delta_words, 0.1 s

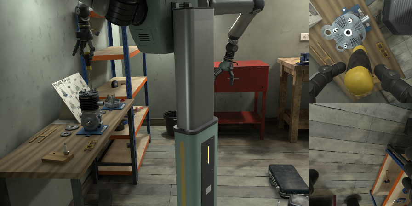R 419 394 1838, -23 96 13, -96 -21 -18, 117, tips 0 -68 145, 23 67 147, 0 67 147, -23 67 147. L -370 155 1559, 0 100 1, 72 1 -69, 38, tips 0 28 145, 23 -102 129, 0 -28 147, -23 -101 130. Base. Camera 596, -1 27 96, 100 5 0

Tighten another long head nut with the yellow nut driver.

R right 0 open 1t500499500i500499500m500500500r500499500 L right 0 cw 1 close 11t500494500i500500500m500506500r500499499 B500500500
